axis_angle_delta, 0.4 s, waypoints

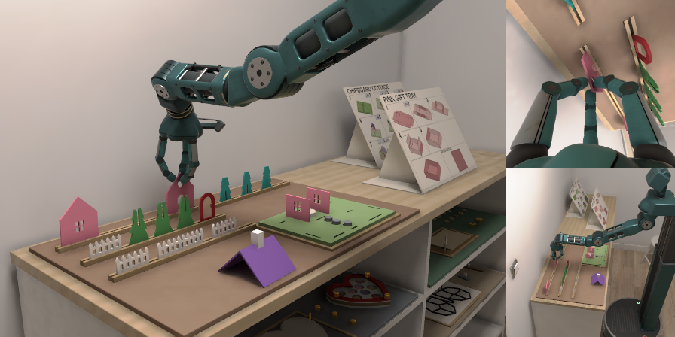R 691 -95 906, 10 -1 -99, -39 92 -5, 13, tips 0 -14 152, 13 8 153, -13 8 152. Base. Camera -107 744 1193, 56 -80 -23, -82 -57 -1

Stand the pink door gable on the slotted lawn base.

position: 0.0 0.0 0.0; gripper: 0.5; thumb: 0.0 0.2 0.0; index: -0.3 -0.1 0.0; middle: 0.7 -0.4 0.0
base: 0.0 0.0 0.0
